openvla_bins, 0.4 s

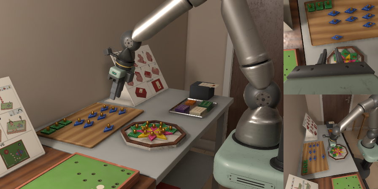R -101 2 1227, -28 87 41, 48 -25 84, 26. Camera 526, 1 -96 -28

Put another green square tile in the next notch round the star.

127 155 136 128 128 128 60
